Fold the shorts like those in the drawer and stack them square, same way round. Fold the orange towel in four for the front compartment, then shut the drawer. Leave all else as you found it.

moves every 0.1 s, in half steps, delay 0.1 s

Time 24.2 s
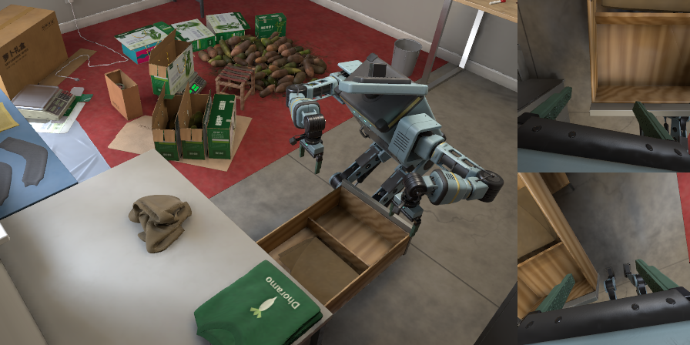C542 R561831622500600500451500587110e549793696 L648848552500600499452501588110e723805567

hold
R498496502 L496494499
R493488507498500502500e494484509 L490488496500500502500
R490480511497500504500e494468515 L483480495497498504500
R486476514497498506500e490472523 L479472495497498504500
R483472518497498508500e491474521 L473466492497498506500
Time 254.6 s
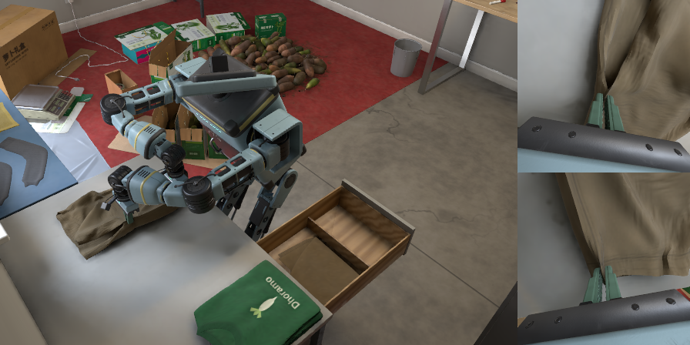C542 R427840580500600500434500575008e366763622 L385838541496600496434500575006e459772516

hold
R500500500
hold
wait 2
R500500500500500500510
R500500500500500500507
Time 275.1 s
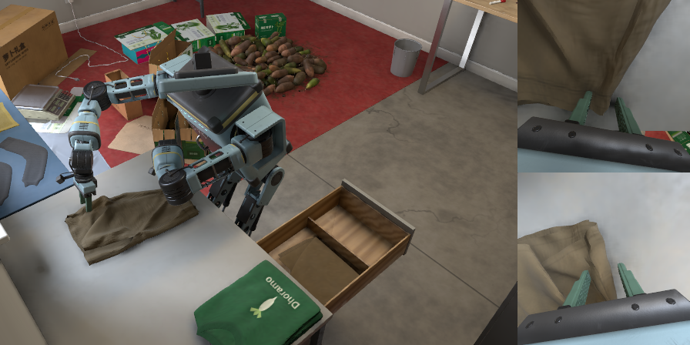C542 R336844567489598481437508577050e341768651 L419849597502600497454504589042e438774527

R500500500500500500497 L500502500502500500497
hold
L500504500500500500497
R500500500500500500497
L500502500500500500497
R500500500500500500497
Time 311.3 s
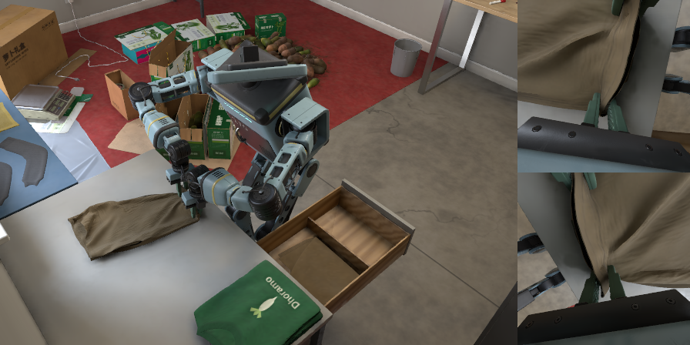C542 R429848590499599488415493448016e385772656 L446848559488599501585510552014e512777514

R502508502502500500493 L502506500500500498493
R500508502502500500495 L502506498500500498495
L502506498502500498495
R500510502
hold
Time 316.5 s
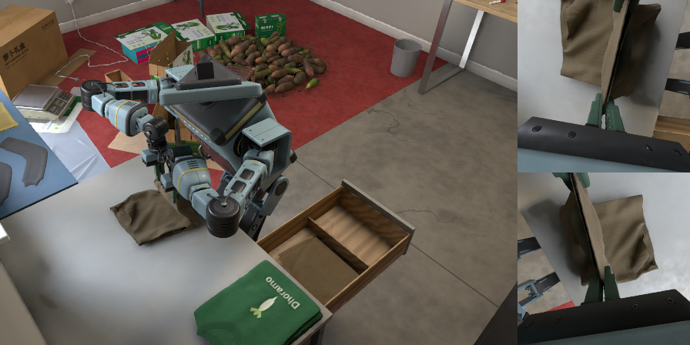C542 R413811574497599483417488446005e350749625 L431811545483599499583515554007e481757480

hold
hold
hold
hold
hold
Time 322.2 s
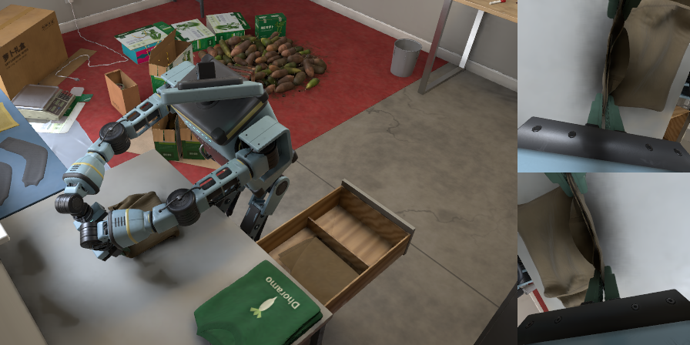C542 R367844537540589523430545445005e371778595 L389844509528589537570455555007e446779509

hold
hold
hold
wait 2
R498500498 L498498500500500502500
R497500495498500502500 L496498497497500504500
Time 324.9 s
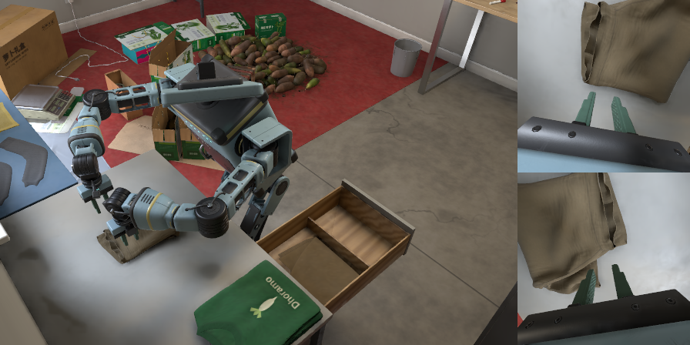C542 R363824548508600497423504437030e349760626 L398824508497600508577497563030e473764484

R517466555497498506500 L551466520495500503500
R514470551497498506500e490478551 L548470518495500503500
R513474545497500506500e493478545 L542474515495498503500
R512476540497500504500e496482538 L536476514495498503500
R511480534497498504500 L531480511495500503500
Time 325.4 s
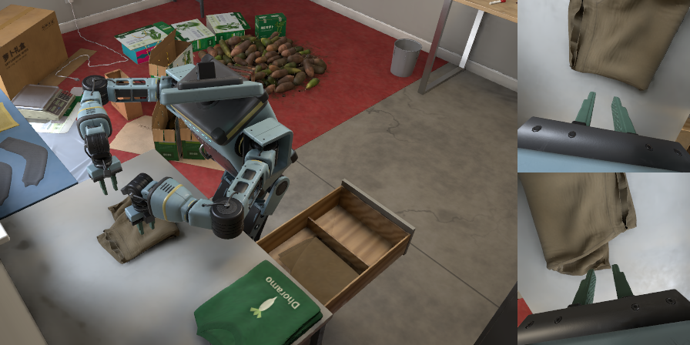C542 R368815563502600492423497436030e346754641 L411815513493600503576503564030e484759480

R507482530 L527484510
R506488523500500502500 L521486507498500502500
R505490517500500502500 L515488506
R505494509 L510494504
hold
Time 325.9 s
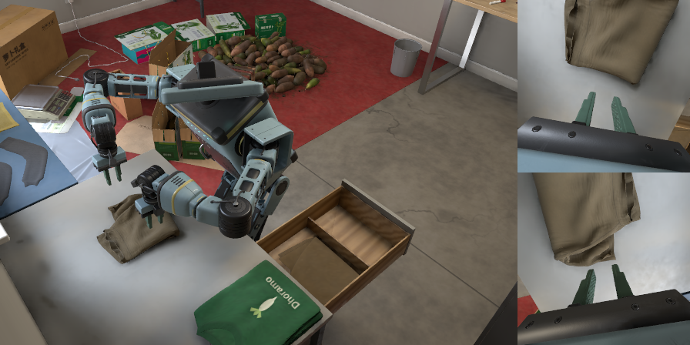C542 R370811570499600491424493436030e345751648 L417811516490600501576507564030e490756478

hold
hold
R510504504498500500540 L503504509500500500538
R521508507498502500540 L505508519498502502500
R531514511500504502540 L510514528498504502500
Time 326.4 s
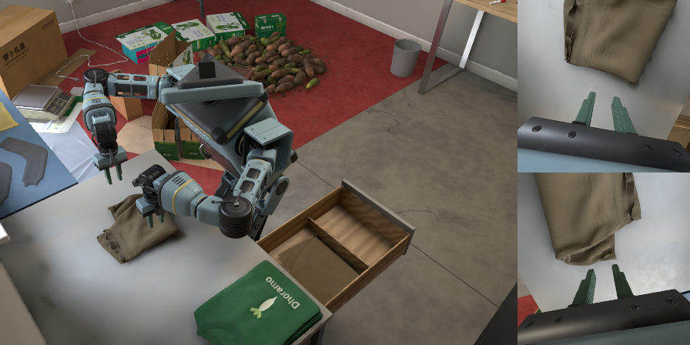C542 R371811571499600490424493436032e345751648 L418811516490600501576507564034e490756478

R540518515500504502537 L513518534498506500500
R552522516500504502500 L515522545496506499500
R560526520500506502500e501504484 L516526551496506501500
R562528520500506502500e502502476 L516528553496506501500e474506508
R558528519500506502500 L516528549498506502500e477506506
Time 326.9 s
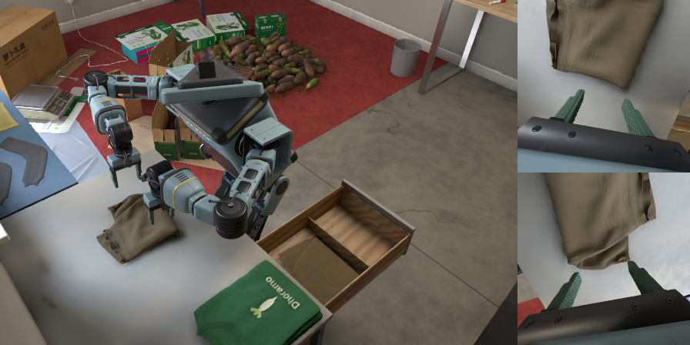C542 R383816574497599489421491439084e345753646 L421816527490599498579510560068e486758479

R546530515500506502500 L512528540498506502500
R535534512 L507534530498504500500
R527534506498504500500 L504534523498504502500
R525536506498504500500 L505536521
R521532507500504500500 L503532519500502500500
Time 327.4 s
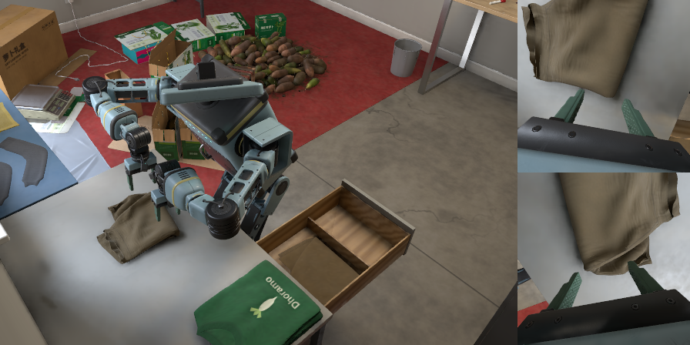C542 R394824578495599489419489443084e346757640 L424824537488599496582512556068e480762481

R517526505500504500500 L503526517500502500500
R514520504 L502520512500502502500
R512516504 L501514508
L501508504500502500500
hold
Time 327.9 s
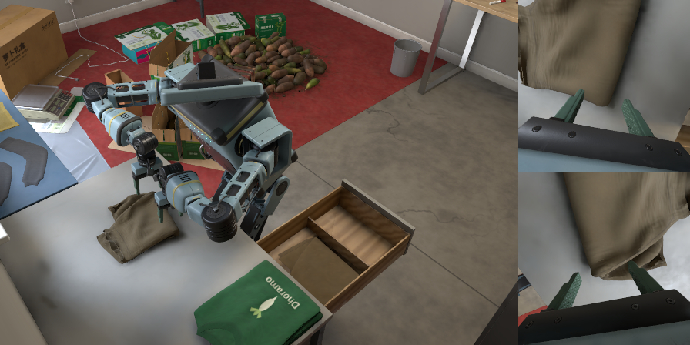C542 R399831579495599488417489445084e346761637 L425831541487599496583513555068e477766482

hold
R500508498 L500506500
R500516498 L500516500
R500528498 L500528498
R500534498e503516492 L500534498
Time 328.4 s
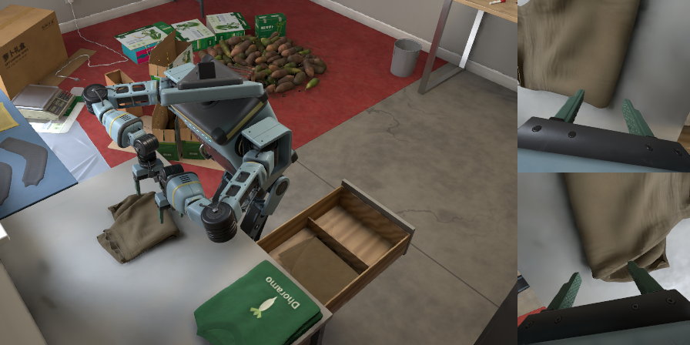C542 R399833579495599488417489445084e346763636 L425833541488599496583513554068e477767483

R502538498e503518492 L500538500
R503538496500502502500e501520492 L500538500
R500540498 L500538500
R500538498500500500500 L500536500
R500530498 L500530500
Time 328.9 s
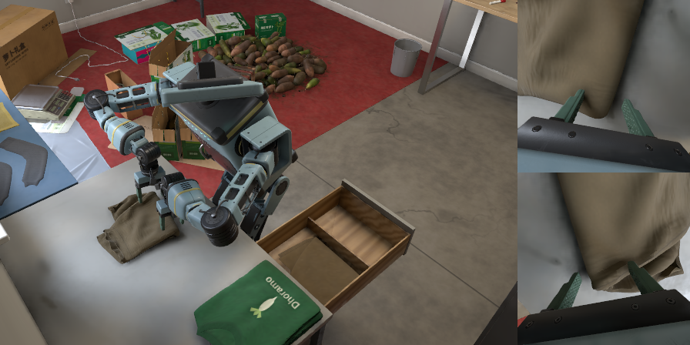C542 R400843579494599489417489446084e347768634 L425843541488599496583513554068e477773483

R502520498 L500522500
R500510498 L500512500
hold
hold
hold
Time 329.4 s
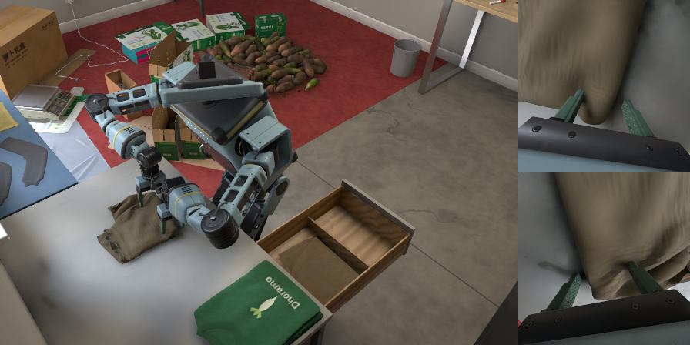C542 R400847578494599488417489445084e347771634 L425847541487599496583513554068e477776484

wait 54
R500502500500500500497 L500502500500498498497
L500502500500498498496
R498502500500500500497 L502502500500500500497
L502500500
R500500500500500500497 L502500500500500498497
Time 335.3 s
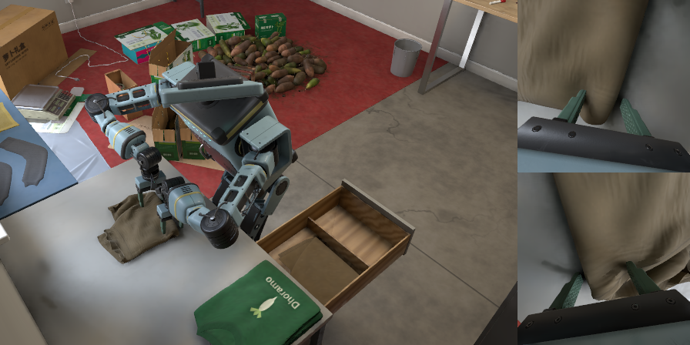C542 R400847578494599488417489445079e347771634 L425847541487599495583514554062e477776484

hold
R500502500500500500497 L500502500500500500497
hold
R500502502500500500497 L502502500502500500497
hold
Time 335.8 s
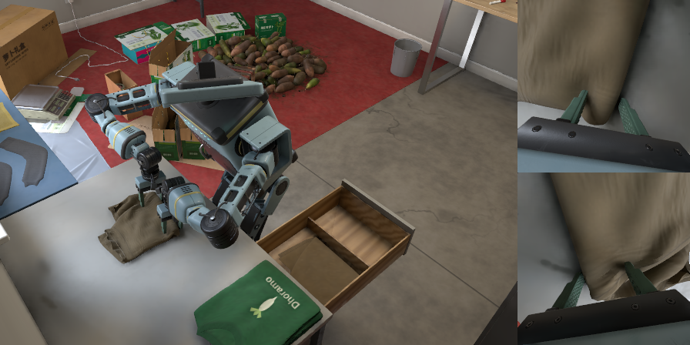C542 R400847578494599488417488445070e347771634 L425847541487599495583514554053e477776484

R500500500500500498497 L502502500500500498497
hold
R500502500500502500497 L500502500500500498497
hold
R502502500500500500497 L500502500500500500497
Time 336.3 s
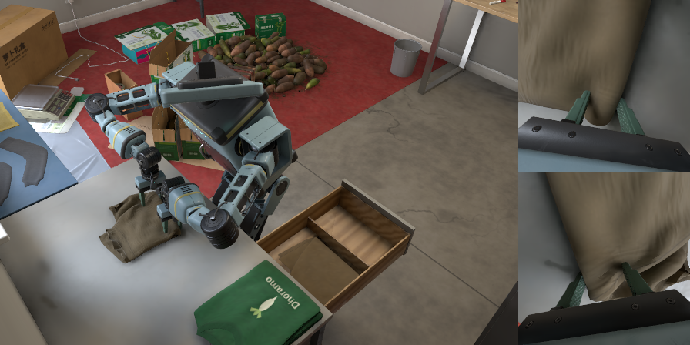C542 R400847578494599488417488446064e347771634 L425847541488599496583513554048e477776484

hold
R500500500502500498497 L502502500500500500497
hold
R500502500500500500497 L502502500502500498497
hold
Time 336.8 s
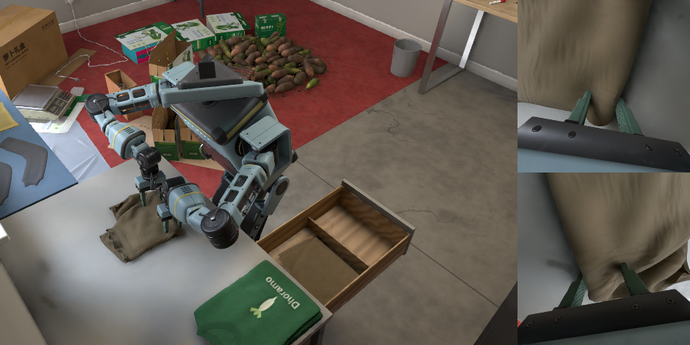C542 R400847578494599488417489446056e347771634 L425847541487599495583513554040e477776484

R502502502500500500497 L500502500500500500497
hold
R500502500500500498497 L502504500500500498497
hold
R500500500500500500497 L500502500500500500497
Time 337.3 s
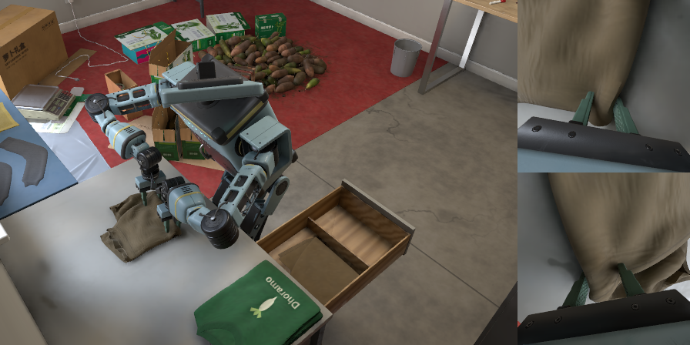C542 R400847578494599488417489446050e347772634 L425847541487599496583513554035e477776484

hold
R500502500500500500497 L502504500500500498497
hold
R500502500502500498497 L500504500500500500497
hold
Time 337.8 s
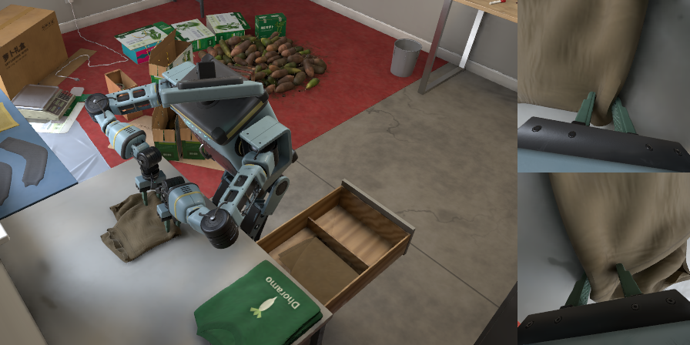C542 R400847578494599488417488446043e347772634 L425847541487599495583513554028e477776484

R500502500500500500497 L502504498502500498497
hold
R500502500500500500497 L500504500500498500497
hold
R500502500500500500497 L500502500500500498497
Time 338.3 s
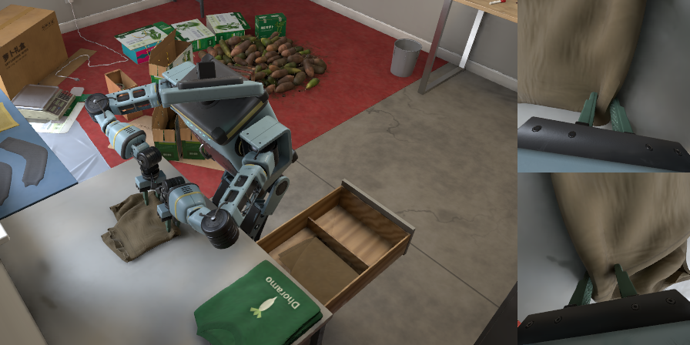C542 R400847578494599488417488445038e347771634 L425847541487599496583513555024e477776484

hold
R498502500500500500497 L500504498500500500497
hold
R500504500502500498497
hold
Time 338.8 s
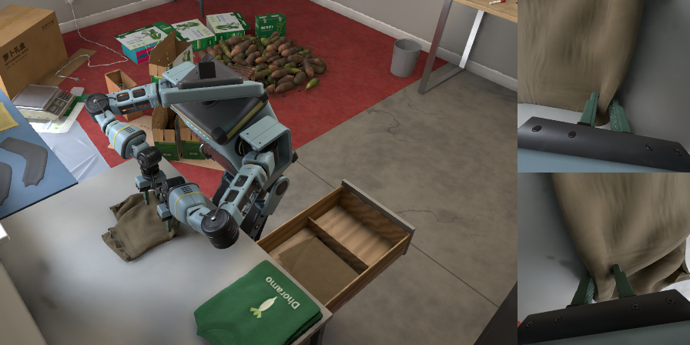C542 R400847578494599488417488445031e347771634 L425847541487599496583513554021e477776484

R500504500500500500497
hold
R500504502500500500497
hold
R500504500502500498497
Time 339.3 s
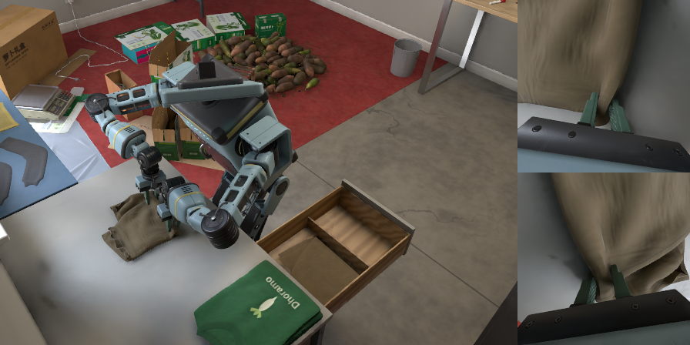C542 R400847578494599488417488445026e347771634 L425847541487599496583513554021e477776484

hold
R500506500500500500497
R500506500500500500500
R500506502500500498497
hold
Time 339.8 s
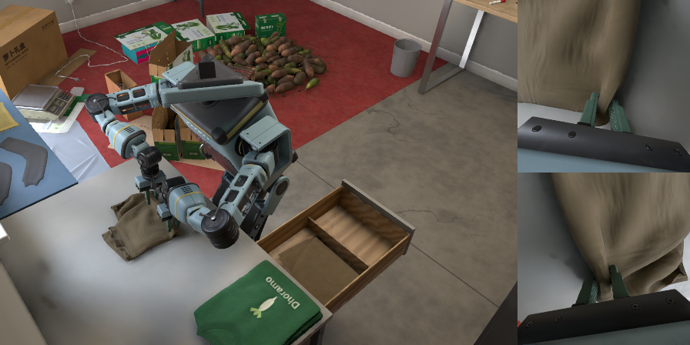C542 R400847578494599488417488445021e347771634 L425847541487599496583513554021e477776484

hold
R500506500502500500500
hold
R500504502 L500502498
hold
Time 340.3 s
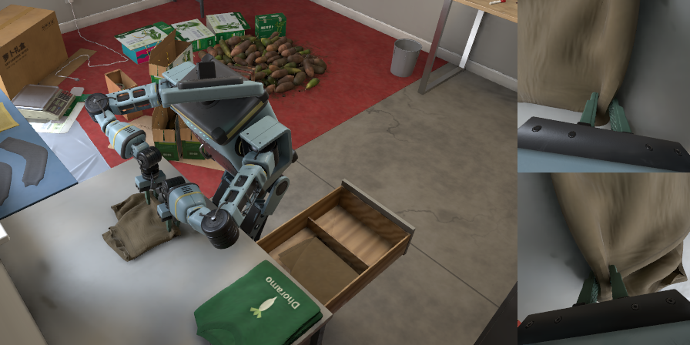C542 R400847578494599488417488445021e347771634 L425847541487599496583513554021e477776484

R500504500500500498497
R500504500500500498496 L498502498
R500504502
R502504502502500500500 L500500500500500500497
L500500500500500500496
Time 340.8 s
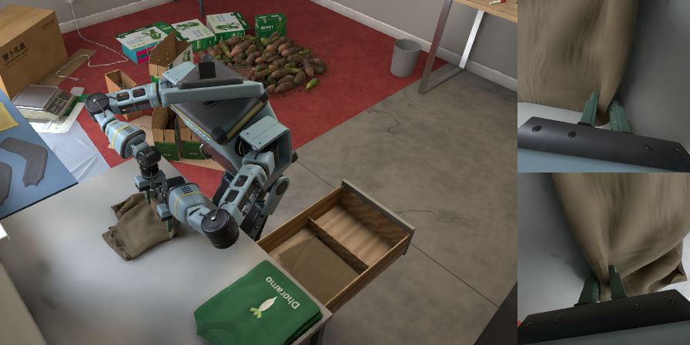C542 R400846578494599487417488445018e347771635 L425847541487599496583513554021e477776484

R500502502
L498502498
Le496492501
L498500498
hold
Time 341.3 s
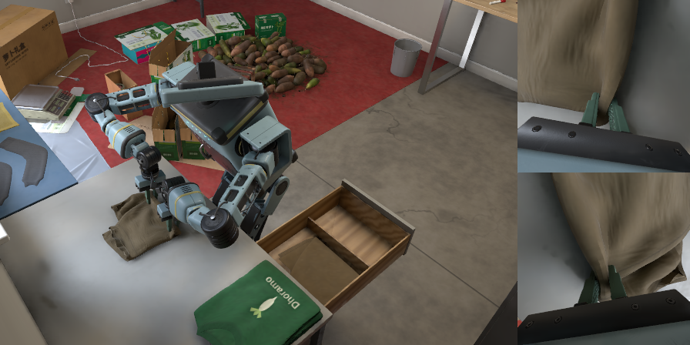C542 R400846578494599488417488445018e347771634 L425846541487599496583513554018e477775484

hold
L500502500500500500497
R500502500500500500491 L500502500500500500491
R500502500500500500491 L498502498500500500492
R500502502502500500493 L498502498500500500494
R502504502502500498494 L498504498500498500494
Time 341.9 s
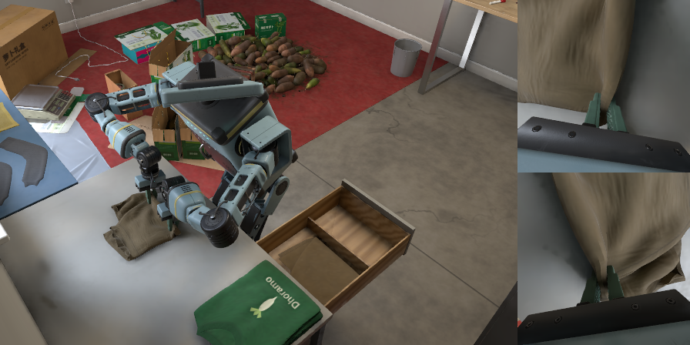C542 R400846578494599487417488445013e347771634 L425846541487599496583513554012e477774484

R502504500502500498494 L500504498500498498495
R500504502500500500494 L500504500500500498495
L498506500500500500495
hold
L500506498
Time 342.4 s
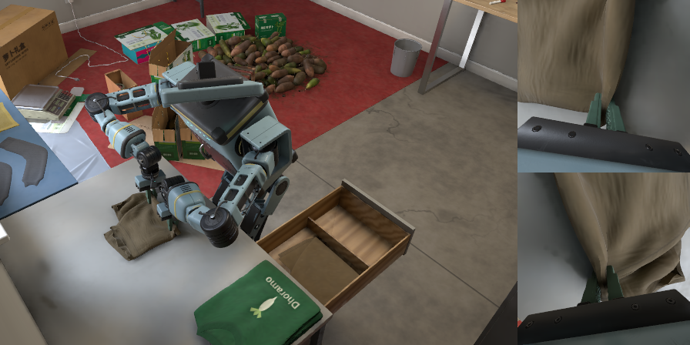C542 R400846578494599487417488445012e347771634 L425846541487599496583513554009e477774484

hold
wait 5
R500498500 L500500498
R500494500 L498496498
R498488500 L498490498
R498482500 L500486498498500500500
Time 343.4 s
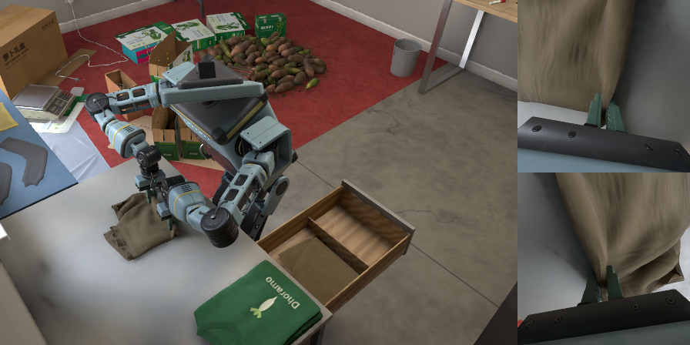C542 R400846578494599488417488445012e347771634 L425845541487599496583513554009e477774483

R498478498500500502500 L498480498498500502500
R496476497e498478498 L496474497
R493470493498500502500e498472500 L493468493498498502500
R487462490497498504500 L489464490
R482454485497498504500 L486458486497498504500
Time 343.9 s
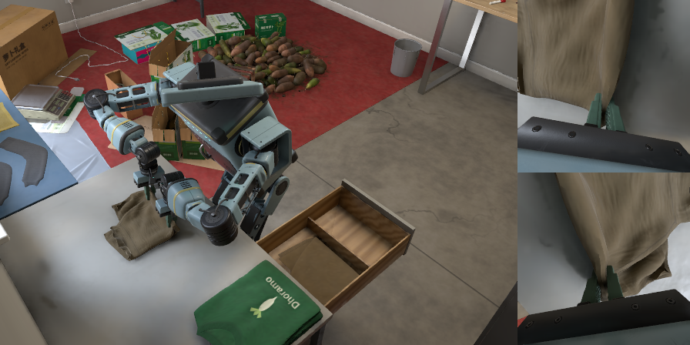C542 R399839577493599487417487445012e347766634 L424839540486599495582515555008e477770483

R479448480497496504500 L481450481497498506500
R475446478497496506500 L481448481497496504500
R475446478497496506500 L479448480495496503500
R475446478495498505500 L479450480495496505500
R475446478495496505500 L479448480497496506500
